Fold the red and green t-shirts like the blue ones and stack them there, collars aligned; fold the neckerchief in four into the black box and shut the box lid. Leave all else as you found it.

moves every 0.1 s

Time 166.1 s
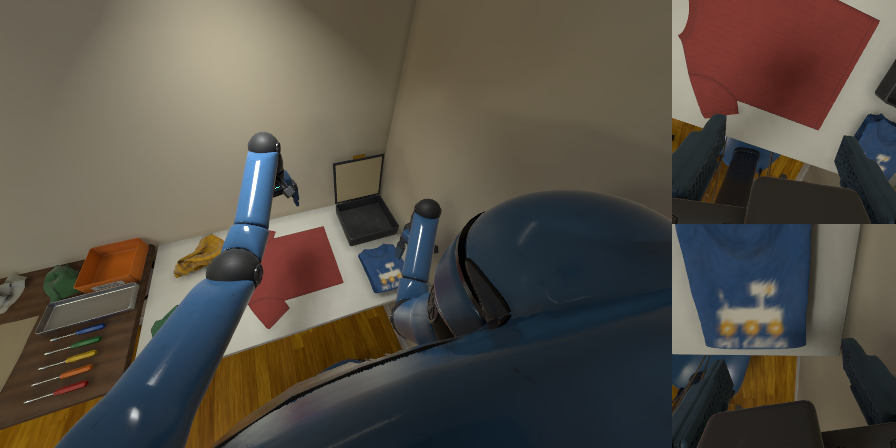C552 R568686364500600500587500549094e546651291 L452639375500600500587500549094e449600298 E471552

hold
E510501
E534502
E567503
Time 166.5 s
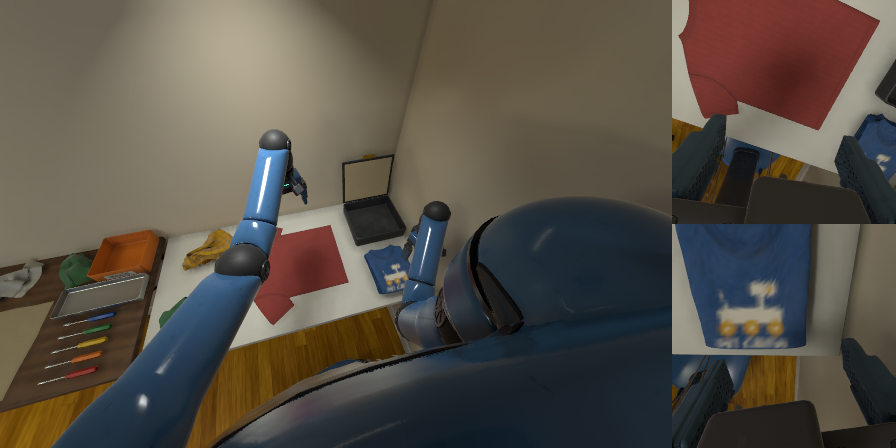C552 R578686358500600500591500542094e551650287 L464639379500600500591500542094e455600301 E475552

E599505
E621506
E628507
E619507
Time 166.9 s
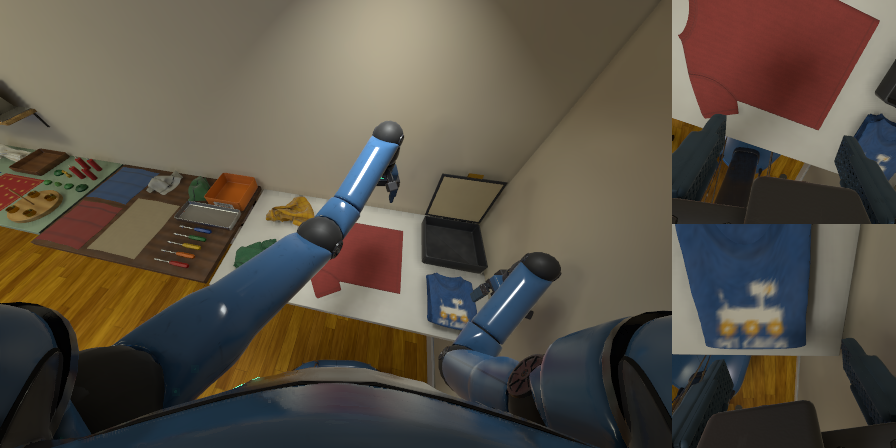C554 R631686303500600500600500492094e572650254 L541639377500600500600500492094e495599314 E505554

E594505
E558503
hold
hold
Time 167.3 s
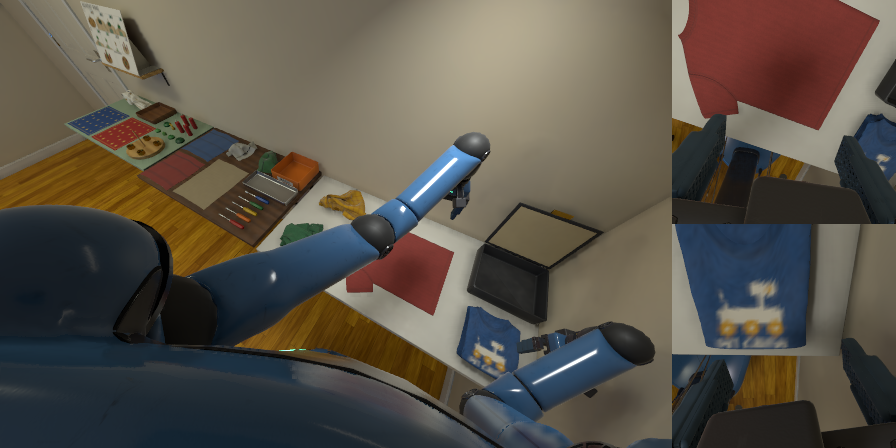C555 R645686267500600500594500467094e575650235 L577638361500600500594500467094e517599313 E520554

hold
hold
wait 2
R498500501500500500497 L497502499501500500497
R496501502 L494505499503500499500
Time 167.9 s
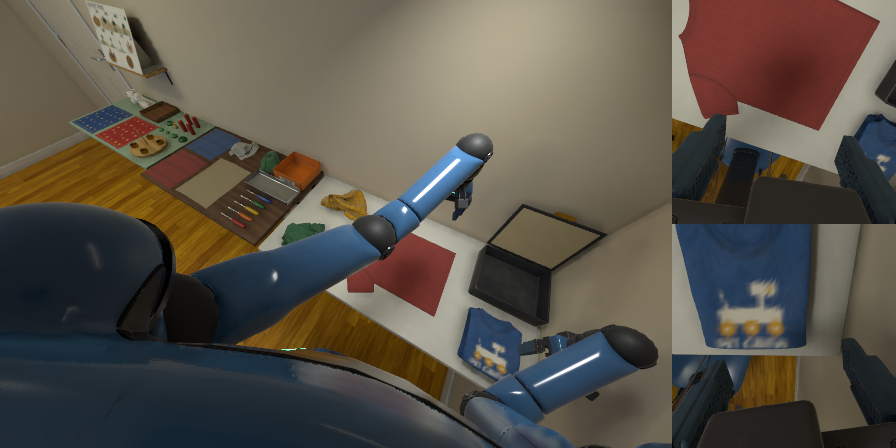C555 R645686266500600500594500466094e575650234 L578639360500600501594500466094e517600312 E520554

R493501503501500500494 L490509498504500498493
R490501504501500499491 L486512497506500498491
R487502506501500499500 L481516496508500497500
R485503508502500500500 L479519495509500497496
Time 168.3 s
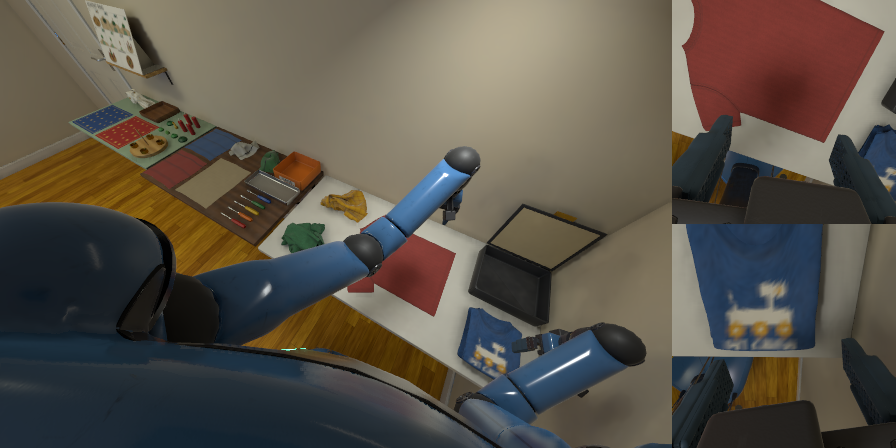C555 R641686267501600501594500466094e571651233 L573643359503600508594500466084e511614307 E520554

R482504509502500500500 L476521495509500497500
R480505510502500499500 L474522494509500497497
R478505510502500499500 L472524492510500497500
R476505511503500499491 L471525491509500497496
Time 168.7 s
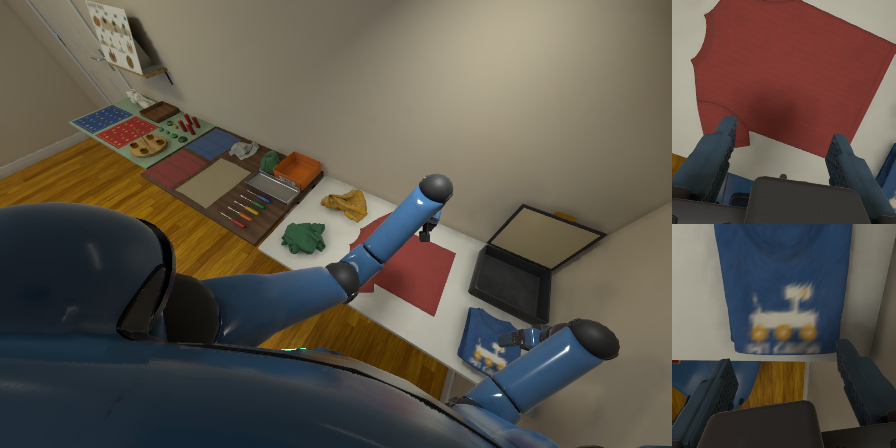C555 R632689272502600504594500466085e565652231 L561654356509597524594500466077e498631297 E520554

R474506513503500499500 L471524491508500497500
R473506514503500499497 L471523491507500498497
R473506514503500500500 L472522490505500499500
R472507514503500500496 L473521489503500499497
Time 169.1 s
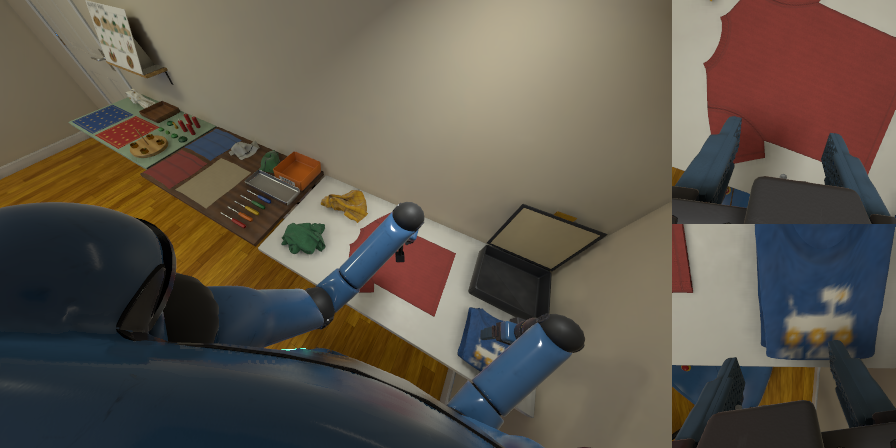C555 R620691278503600508594500466073e557653227 L548664352512593534594500466070e484643287 E520554

R471507515503500499500 L473521487
R471507515503500499500 L472521485500500500497
R471507514503500499500 L470521482499500500500
R470507514504500499494 L467521479
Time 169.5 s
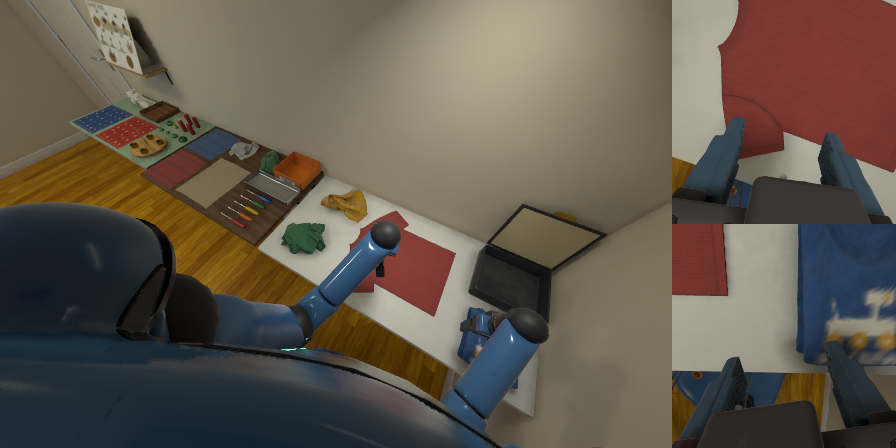C555 R607695285505599512594499466069e550653221 L535674345513593535594500466064e471649277 E520554

R470507515504500499500 L465522477498500501500
R471506515503500499497 L464523476498500501495
R472506514503500500500 L463523475498499501500
R473506513503499500497 L462523474498500501497
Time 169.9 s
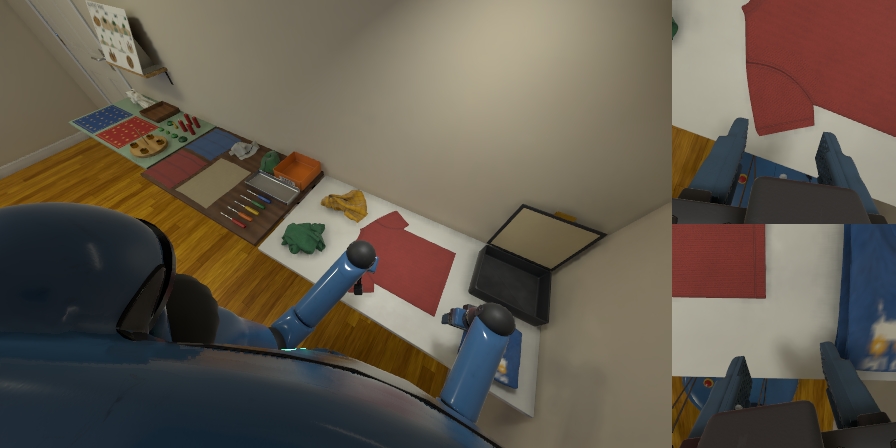C555 R595698291507598517594500466060e547652215 L519684335512594532594500466059e456653265 E520554

R475507513503499500500 L463523474497500502500
R476506512503500499497 L464522474497500502497
R477505511503500499500 L466521475498500501500
R479504510502500500497 L467520476498500501497
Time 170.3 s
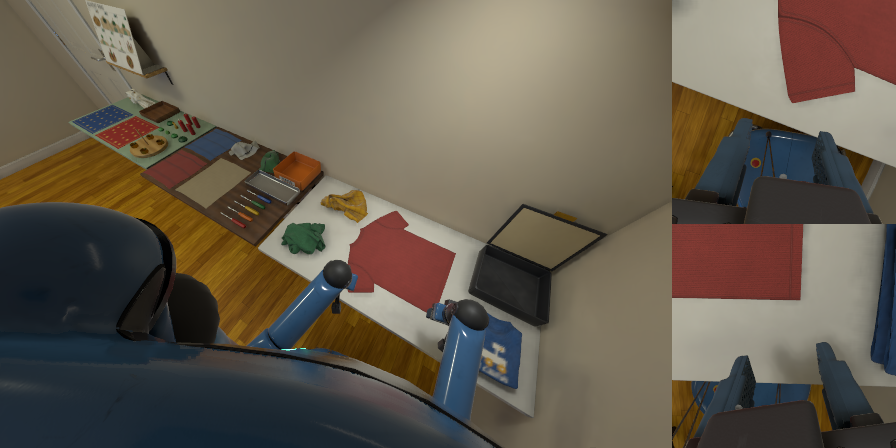C555 R584700297508597521594499466054e548652211 L503694323510595529594500466053e442652251 E520554

R482504509502500500500 L470517478497500501500
R484504509502500500497 L473515480
R487503507502500500500 L478513483498500501500
R490502506501500500497 L482511486498500501495
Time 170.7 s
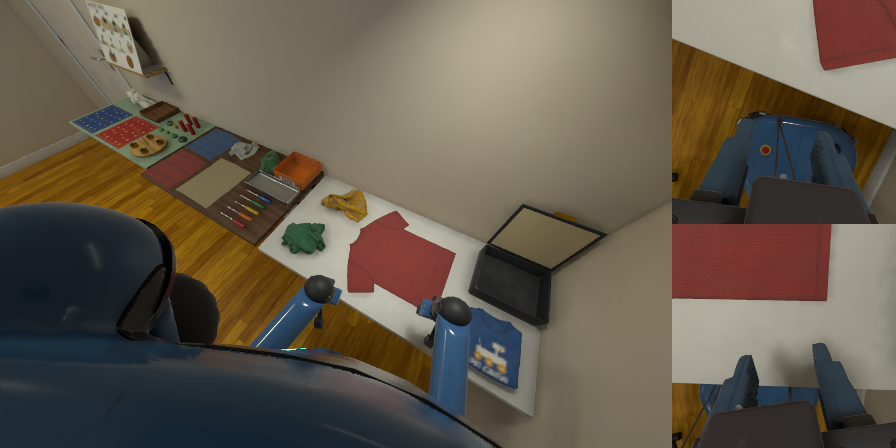C555 R577702300509597523594500466048e549652210 L492700314509596525594500466050e433648240 E520554

R493502504501500500500 L487507491
R496501502 L493504494
R498500501 L497502497
hold
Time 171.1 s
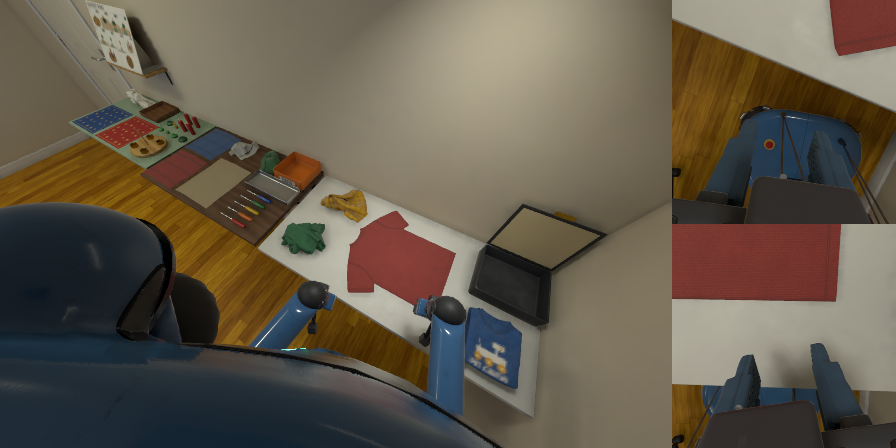C555 R574703302509597524594500466045e550652210 L488703311509597525594500466045e431647236 E520554

hold
hold
E492504
E469514
E442525
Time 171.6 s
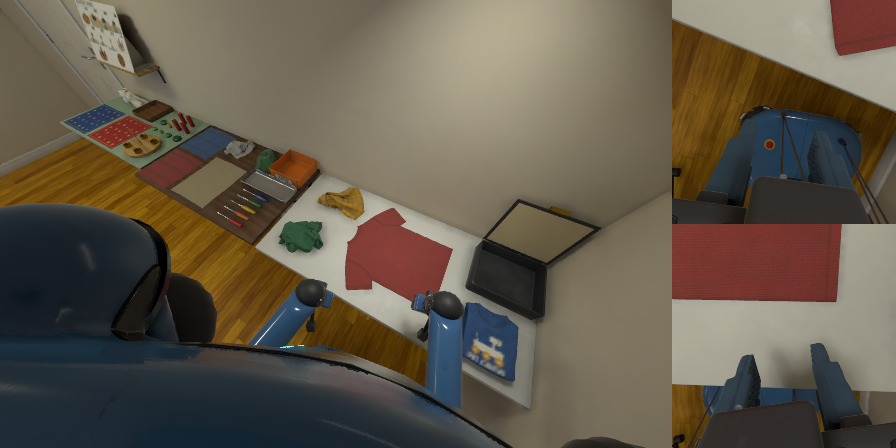C556 R571702305508597525595500470045e551651212 L484702311508597525595500470045e431646234 E518555

E426532
E432529
hold
hold
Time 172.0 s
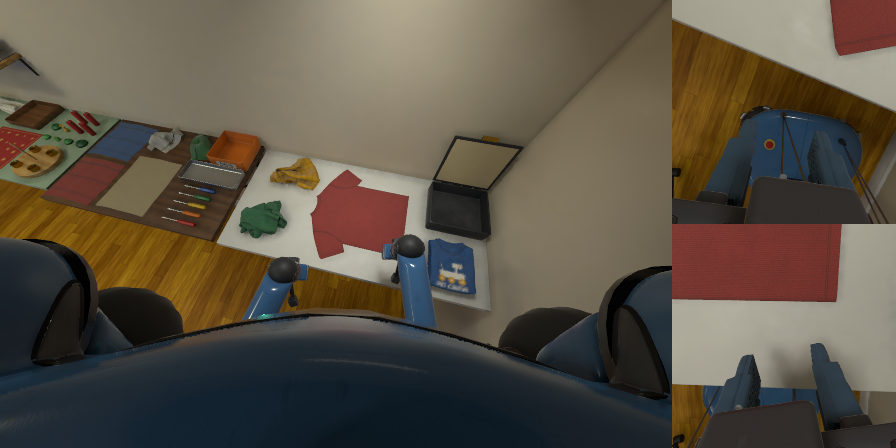C563 R548700324501597526600500497045e554649230 L463700306501597526600500498045e433644217 E501562

hold
hold
hold
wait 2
B501500499
